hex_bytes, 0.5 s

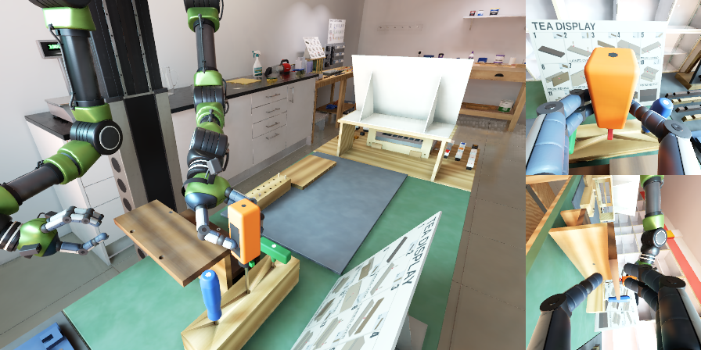R -381 393 499, 97 -1 26, 0 -100 -1, 29, tips 0 -24 145, 12 23 146, -12 22 147. L -40 322 384, 62 41 -67, -75 5 -66, 35, tips 0 24 143, 12 -28 147, -12 -27 147. Base. Camera 534, -1 46 89, 100 1 0

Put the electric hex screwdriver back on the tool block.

800800800800800800C3B80080080080080080080080080068D8148AB800800800D7F800800800800800800800800800800800800
